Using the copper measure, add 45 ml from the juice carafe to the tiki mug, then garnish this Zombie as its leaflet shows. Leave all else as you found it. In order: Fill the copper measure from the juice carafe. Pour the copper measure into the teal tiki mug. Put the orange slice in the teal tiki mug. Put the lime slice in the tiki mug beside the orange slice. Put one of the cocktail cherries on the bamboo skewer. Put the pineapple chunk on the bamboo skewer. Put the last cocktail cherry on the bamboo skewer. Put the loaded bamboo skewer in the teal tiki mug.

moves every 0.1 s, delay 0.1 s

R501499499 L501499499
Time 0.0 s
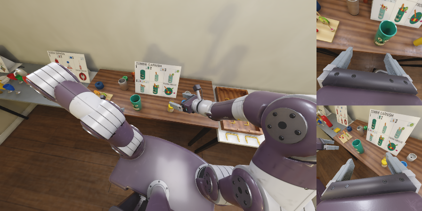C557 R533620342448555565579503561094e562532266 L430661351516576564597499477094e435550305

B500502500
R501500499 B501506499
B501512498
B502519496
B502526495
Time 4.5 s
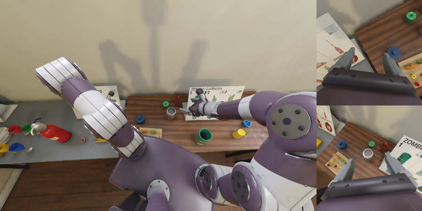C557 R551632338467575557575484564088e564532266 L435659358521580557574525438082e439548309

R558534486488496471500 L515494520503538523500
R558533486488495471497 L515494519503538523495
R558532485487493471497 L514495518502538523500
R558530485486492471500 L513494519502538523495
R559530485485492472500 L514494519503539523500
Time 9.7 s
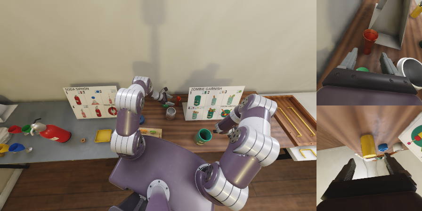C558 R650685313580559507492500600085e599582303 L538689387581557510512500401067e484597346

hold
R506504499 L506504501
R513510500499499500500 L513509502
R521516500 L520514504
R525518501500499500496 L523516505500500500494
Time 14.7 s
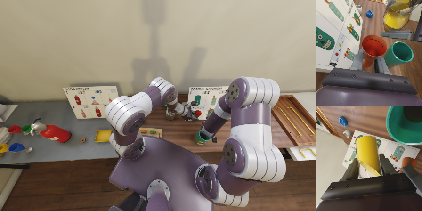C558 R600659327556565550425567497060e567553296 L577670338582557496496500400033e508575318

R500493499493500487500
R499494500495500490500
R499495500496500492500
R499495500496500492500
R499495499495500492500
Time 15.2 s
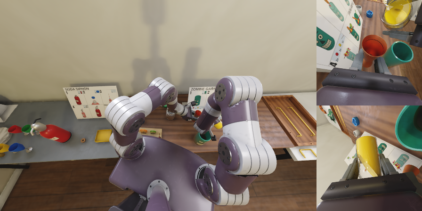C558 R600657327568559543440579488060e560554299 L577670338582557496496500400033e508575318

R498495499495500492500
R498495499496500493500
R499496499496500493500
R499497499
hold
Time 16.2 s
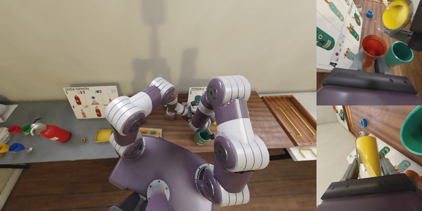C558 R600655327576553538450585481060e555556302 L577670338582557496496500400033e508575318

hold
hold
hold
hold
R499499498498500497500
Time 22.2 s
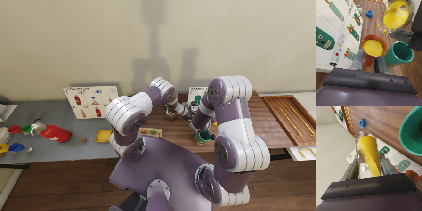C558 R600656326575554539449584482059e556556301 L577670338582557496496500400034e508575317

hold
hold
hold
hold
hold
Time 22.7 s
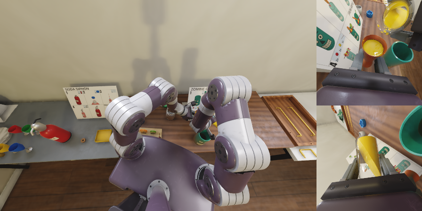C558 R600656326575554539449584482059e555556301 L577670338582557496496500400034e508575318

R499499499501500501500
R499501499503500505500
R500503499506500510500
R500505499510500515500
R500507498512500519500 L500498498500501500500
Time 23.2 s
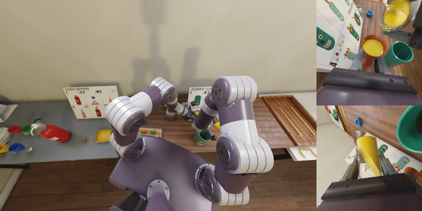C558 R600657326569558542441580488059e558555300 L577670338582557496495500400034e508575317

R503508497513502519500 L500493496499502500500
R509509496512505517500e528502497 L500486494499503500500
R517510496512510514500e528507501 L500480491498505500500
R525511495511515511500e527512503 L501478488497507500500
R532512494510518508500e526515504 L502481483497508500500
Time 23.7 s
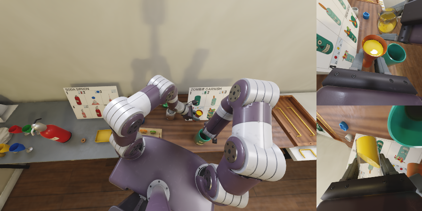C558 R605663326556566551420559511059e571556298 L577664335581557490490498401034e507571317

R536512493510520506500e525516504 L503486479497508500500
R538513492510522505500e525517504 L503492474497508500500
R537512492510522505500e523517503 L503495471497508500500
R536512492511521505500e523517503 L503496471497507500500
R535512493511521504500 L502498470497507501500
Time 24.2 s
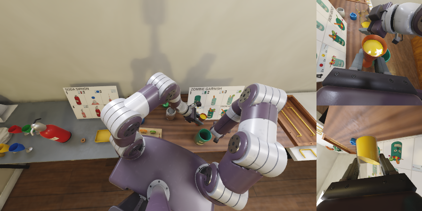C558 R624670322565564541426544550059e585564300 L579659323579557477477493403034e507566314

R535511493511521503500 L503498470497508501500
R534511493510520503500 L503498470497508500500
R535512493511520503500 L502499470497508500500
R536512492512521502500 L502499470497508501500
R536512492512522501500 L502499471497507501500
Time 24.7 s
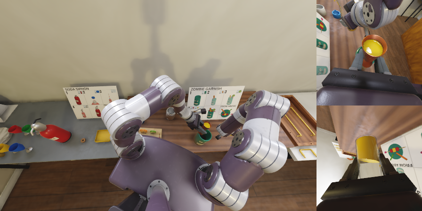C558 R643678319574562528448526581059e596572300 L580659307574557463464488408034e511565310

R536512492512522501500 L502499472497507501500
R535512493512521501500 L501499476497507501500
R534511493512520501500 L501499482498506501500
R529509494510517501500 L499499490
R521506495508513500500
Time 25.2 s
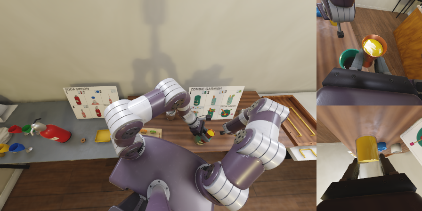C558 R662685316580559512481506598059e605583299 L582659296568557453454483413034e514565306

R510503497504508500500 L498498499
R502499499
hold
hold
hold
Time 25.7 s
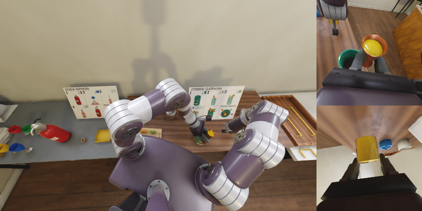C558 R667687315580559507491501600059e608586298 L582659295568557453454483413034e514565306

hold
L498499499
hold
hold
hold
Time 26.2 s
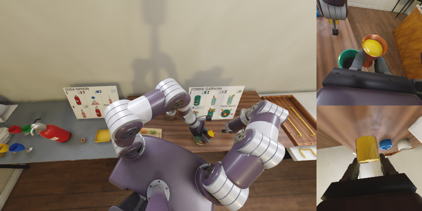C558 R667687315580559507491501600059e608586298 L582659295568557453454483413034e514565306

hold
hold
hold
hold
R498505499 L497502496490500504500
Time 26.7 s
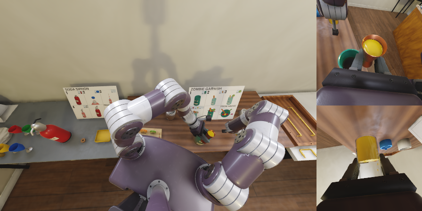C558 R667687315580559507491501600059e608586298 L582659295568557453454483413034e514565306

R498512499 L496505491480500510500
R498516500 L494511487469500516500
R499515500 L491514484462500519500
R498513499 L489511485460500520500
R498508499 L489504489462500520500
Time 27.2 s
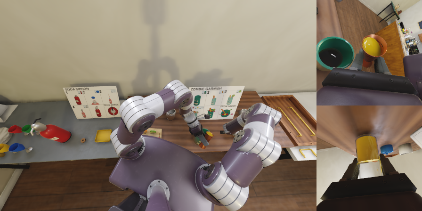C558 R667694315580559507491501600059e608592299 L579664289554543428465434434034e521575314

R498503499 L491499494466500518500
R498500499501500500527 L493496497470500515500
L496494500473499513500
R499499499500500500500 L497492502475499513500
L499489503476500512500
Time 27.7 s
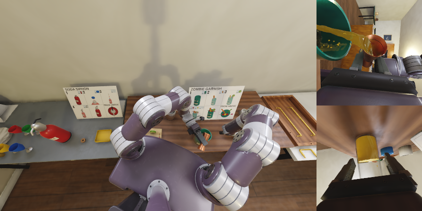C558 R667696315580559507491500600086e609595300 L576663288546512412490402482034e527592322

L500487505478500511500
L500487506481499510500
L501489506483499509500
L501491504486500507500
L501493503490500504500
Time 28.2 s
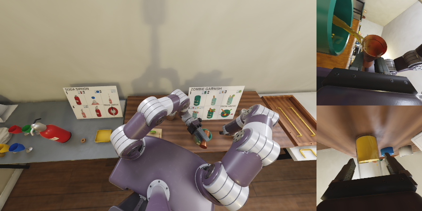C558 R667696314580559507491500600086e609595300 L577657291546489412510402518033e528601325

L500496501494500502500
L499498500
hold
hold
hold
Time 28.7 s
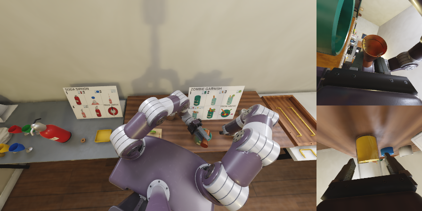C558 R667696314580559507491500600086e609595300 L577656291546483413513404525033e529603326

hold
hold
hold
hold
hold
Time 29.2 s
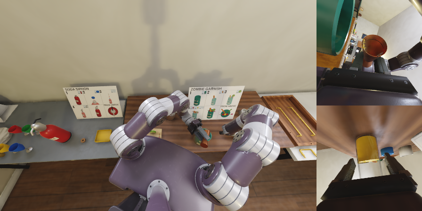C558 R667696314580559507491500600086e609595300 L577656291546484413513404525033e529603326

hold
hold
hold
hold
hold
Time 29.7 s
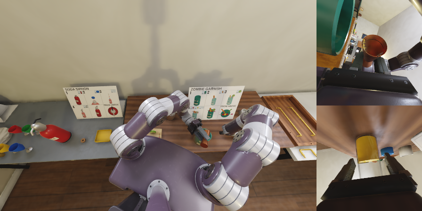C558 R667696314580559507491500600086e609595300 L577656291546484413513404525033e529603326

hold
hold
hold
hold
hold
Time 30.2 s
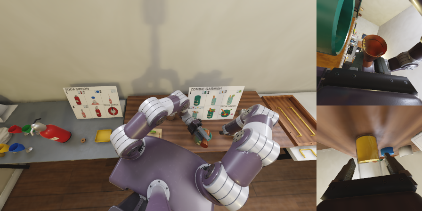C558 R667696314580559507491500600086e609595300 L577656291546484413513404525033e529603326

hold
hold
hold
hold
hold
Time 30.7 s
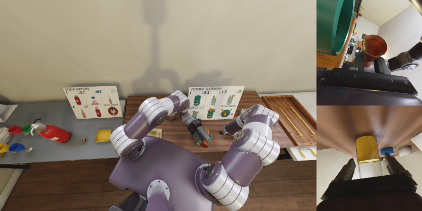C558 R667696314580559507491500600086e609595300 L577656291546484413513404525033e529603326

hold
hold
hold
hold
hold
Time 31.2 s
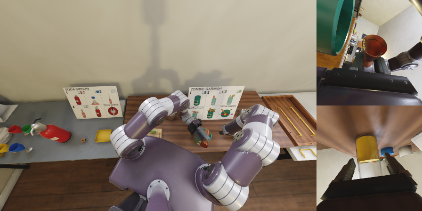C558 R667696314580559507491500600086e609595300 L577656291546484413513404525033e529603326

hold
hold
hold
hold
hold
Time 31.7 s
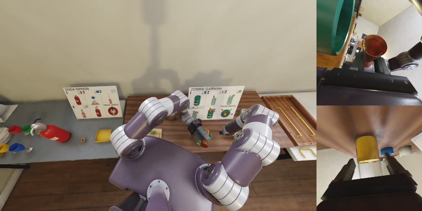C558 R667696314580559507491500600086e609595300 L577656291546484413513404525033e529603326

R488494498 L498499497507500497500
R478489497 L497499495514500493500
R472482497 L495498495519499490500
R472475497 L494498498522497488500
R477464496500498501500 L492499508523494487500
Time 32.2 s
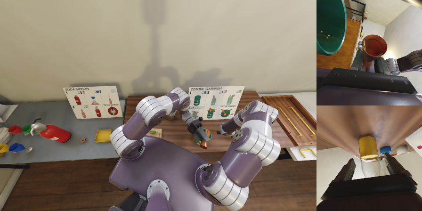C558 R658691314580559508491500600086e605590301 L576656290546497412502400505033e528597325

R484455495499496502504 L491501520523491487500
R494449494499493503500 L490502531522488487500
R502446493499492504503 L489502536522486487500
R508447491499491505500 L488503539522486489500
R512449489498490505500 L487503541523485490500
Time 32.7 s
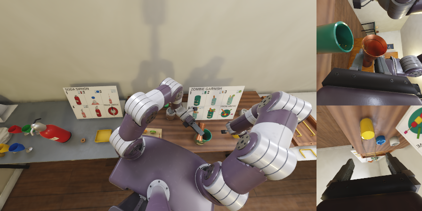C558 R654667311576563515480500598093e600566293 L572657304565517426482409463033e518584327

R517460484498490505500 L487503541523486492500
R524470479498489506500 L487503544524486493500
R530481472498489506500 L486503545526487495500
R534488468498489505500 L485503546526488497500
R529490471498491504500 L485503546526488499500
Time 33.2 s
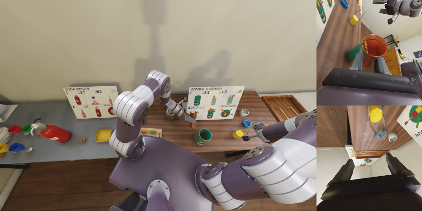C558 R666652301565571527461500592093e602548271 L565659327583534456486437424033e504577331

R521489478498494503500 L484503548527489501500
R511492487498497502500 L481504551527489504500
L481504552526490506500
R499498500500500500500 L482505552524491508500
L483507554522492508500
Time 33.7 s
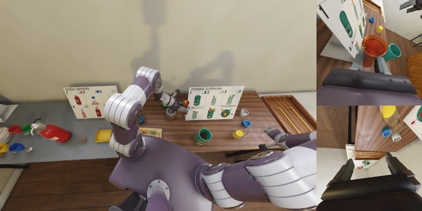C557 R674649293559575530454501589093e605547262 L557662353586550492503479402033e495571330

L487512553516494506500
L492518552509496504500
L496526549504497502500
L498534544
L499542536
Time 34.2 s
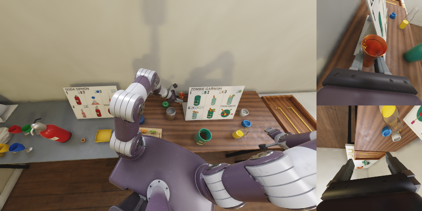C558 R674648293559575531454500589093e605547262 L552671380582557508511499401033e492579337

L499547528
L499546517
L500542509
L500533504
L500521501
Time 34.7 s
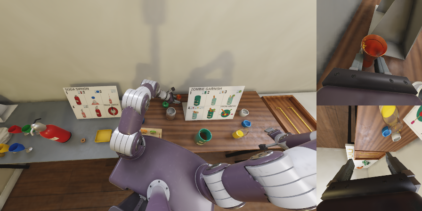C558 R674648293559574531454500589093e605547262 L553695390582557509511499401033e493603347

L499510499
hold
hold
L500499499
hold
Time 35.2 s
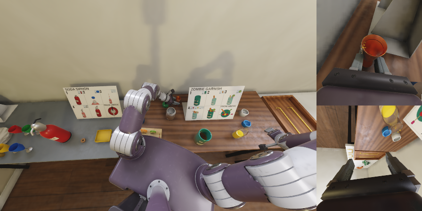C558 R674648293559574531454500589093e605547262 L552699391582557510512499401033e493609347

hold
hold
L500499499
hold
hold
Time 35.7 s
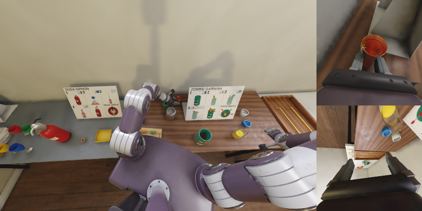C558 R674648293559575530454500589093e605547262 L553699391582557510512499401033e493609347

hold
L499500499
L499501499
L499501500
L499502500
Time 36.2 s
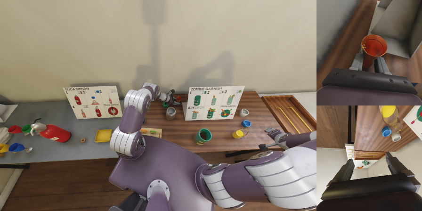C558 R674648293559575530454500589093e605547262 L553699391582557510512499401033e493610347

L499502499
L499499499
hold
hold
hold
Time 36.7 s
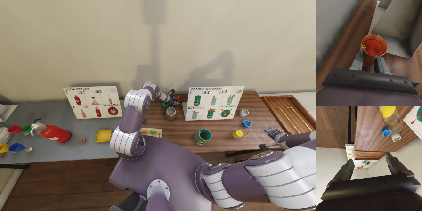C558 R674648293559575530454500589093e605547262 L553700391582557509512499401033e493610347

hold
hold
L498499499501500500533
hold
hold
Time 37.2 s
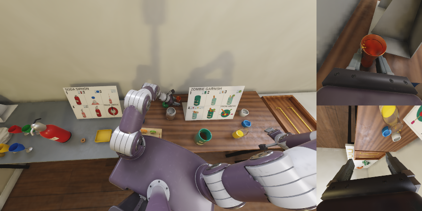C558 R674648293559575530454500589093e605547262 L553699391582557510512500401057e493610347

hold
hold
hold
L489495498
L478489496
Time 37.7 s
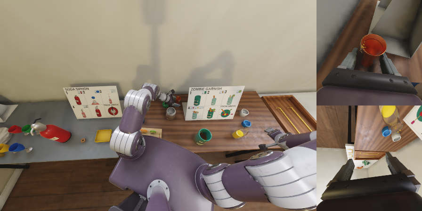C558 R674648293559575530454500589093e605547262 L552699390582557510512500401066e493610347

L470480496
L467472496500498501520
L464464497500491502500
L462459498499483504523
L461456498498476505500
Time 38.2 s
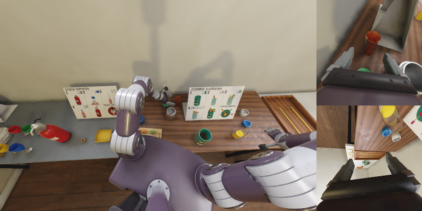C558 R674648293559575530454500589093e606547262 L536686389579559518522501402094e485596345

L460455498497470506500
L458454499496466506500
L458455498495466506500
L457455498494466506500
L458456497494466506500
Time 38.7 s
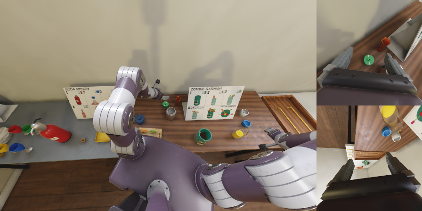C557 R674648293559575531454500589093e606547262 L515663389553567552570500429094e479567327

L464463497494471504500
L473471496495478503500
L484484498497487502500
L494494499
hold
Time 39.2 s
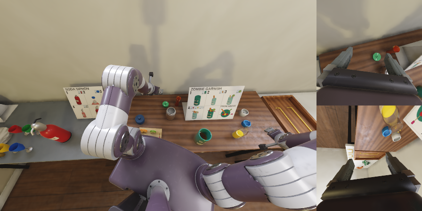C557 R674648293559574531454500589093e606547263 L501649388526574562592500461094e478553309

hold
hold
hold
B498498503
B492491513
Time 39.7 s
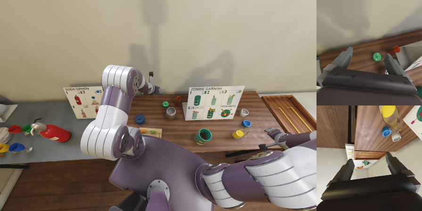C557 R674648293559575530454500589093e606547262 L501649388526574562592500461094e478553309

B484480527
B476470541
B469461553
B464454562
B461449567
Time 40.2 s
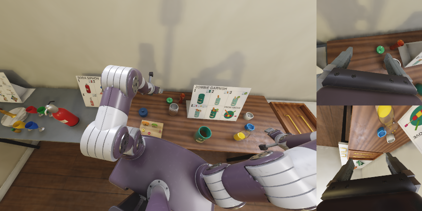C558 R674648292560574530454501589093e605547262 L502649387526574562592500461094e478552311

B460448569
B461449568
B464453564
B469459556
B475468544
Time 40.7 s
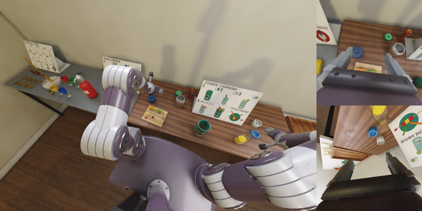C557 R674648294559574531454500589093e604547264 L501648388526574562592500461094e478553313

B482478531
B490488517
hold
hold
hold
